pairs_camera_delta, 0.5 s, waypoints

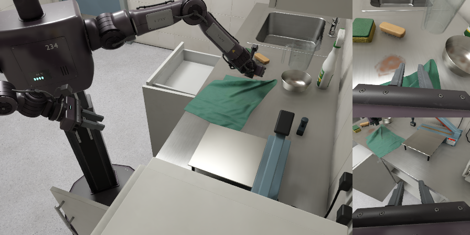R -250 17 926, 79 28 55, 26 66 -71, 32. L 408 -228 1398, 57 2 82, 74 42 -53, 28. Camera 1788, -4 -72 -69

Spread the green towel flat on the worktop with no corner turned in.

R: position x=+0 y=+0 z=+0 | L: position x=-108 y=-19 z=+20 rotation rx=-4.3 ry=-24.8 rz=-19.8
